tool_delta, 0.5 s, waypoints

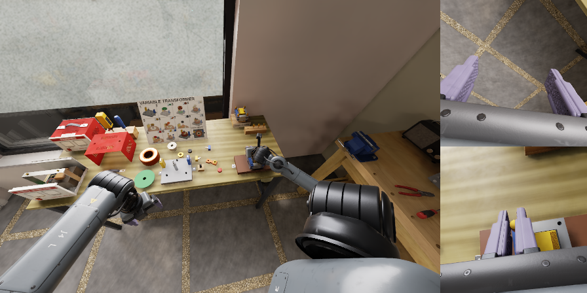R 176 707 538, -11 68 73, 99 0 14, 12. L -296 641 155, 0 100 1, 78 -1 63, 94. Base. Head -58 52. Camera 1671, 0 79 62, 100 0 0

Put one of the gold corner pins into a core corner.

R490500509500500500488 L500500500 B500500500
